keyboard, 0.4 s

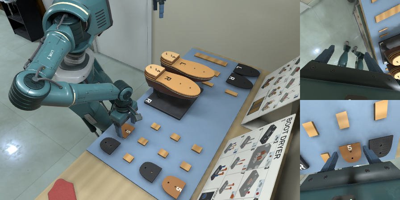R -101 742 595, 1 100 0, -57 0 -82, 78. L 43 506 1201, 1 100 1, 29 0 -96, 92. Base. Camera 786, 0 70 72, 100 0 0

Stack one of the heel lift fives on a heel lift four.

R> f13
